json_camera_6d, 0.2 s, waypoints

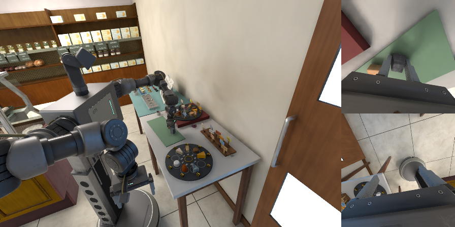R -122 301 557, 10 86 50, -93 25 -25, 110. L 20 148 1311, 10 86 50, -36 50 -79, 35. Base. Camera 1667, -9 -86 -50
{"right": {"position": [-0.122, 0.301, 0.557], "rotation": [0.341, 0.442, -0.830, -0.935, 0.251, -0.251], "gripper": 0.110}, "left": {"position": [0.020, 0.148, 1.311], "rotation": [0.926, 0.108, -0.361, -0.365, 0.500, -0.786], "gripper": 0.035}, "base": [0.000, 0.000, 0.000]}

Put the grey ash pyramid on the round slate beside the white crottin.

{"right": {"position": [-0.122, 0.301, 0.557], "rotation": [0.343, 0.443, -0.828, -0.934, 0.252, -0.252], "gripper": 0.110}, "left": {"position": [0.019, 0.139, 1.304], "rotation": [0.927, 0.107, -0.360, -0.363, 0.500, -0.786], "gripper": 0.033}, "base": [0.000, 0.000, 0.000]}
